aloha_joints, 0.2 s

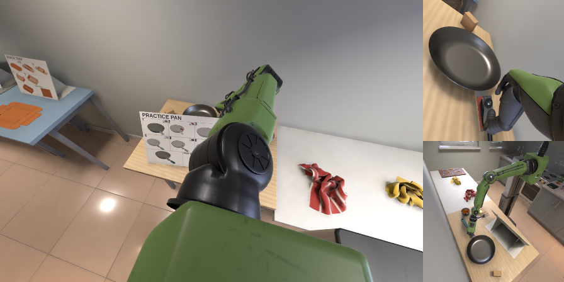R joints -57 77 60 2 100, 178 -738 73, -13 -14 -98, 82 -58 -3, 23, tips 17 21 107, 16 73 108, 7 44 74, -10 40 66. Torso joints 870. Base. Head -74 56. Camera 69 -69 754, 15 -54 -83, -96 -27 0
[-1.001, 1.335, 1.046, 0.034, 1.746, 0.24, 0.017, 0.021, 0.107, 0.016, 0.073, 0.108, 0.007, 0.044, 0.074, -0.010, 0.040, 0.066, 0.870, 0.000, 0.000, 0.000, -1.300, 0.970]

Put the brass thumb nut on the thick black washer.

[-1.105, 1.423, 0.999, 0.188, 1.863, 0.25, 0.016, 0.021, 0.107, 0.016, 0.074, 0.108, 0.007, 0.044, 0.074, -0.010, 0.040, 0.066, 0.871, 0.000, 0.000, 0.000, -1.299, 0.970]
